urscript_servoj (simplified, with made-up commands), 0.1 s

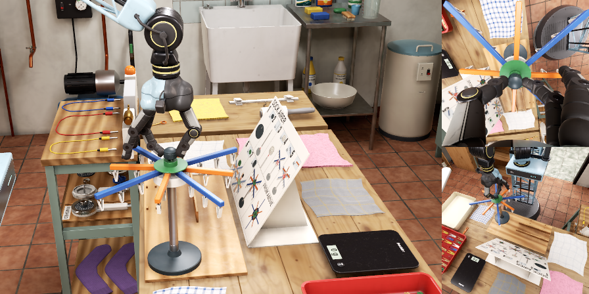R joints -27 9 -31 117 5 56 -170, 575 -11 1121, 0 0 -100, -96 28 0, 24, tips 0 -25 175, 30 94 176, 0 22 177, -30 95 176. Torso joints 493. Camera 499 -1281 1714, 14 90 -42, 99 -15 0
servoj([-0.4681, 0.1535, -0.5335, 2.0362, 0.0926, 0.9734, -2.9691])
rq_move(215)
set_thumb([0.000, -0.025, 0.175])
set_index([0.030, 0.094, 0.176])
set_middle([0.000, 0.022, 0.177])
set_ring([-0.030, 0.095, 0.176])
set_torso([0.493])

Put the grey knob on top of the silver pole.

servoj([-0.4664, 0.1567, -0.5314, 2.0426, 0.0956, 0.9637, -2.9711])
rq_move(239)
set_thumb([0.000, -0.007, 0.168])
set_middle([0.000, -0.006, 0.165])
set_ring([-0.030, 0.094, 0.176])
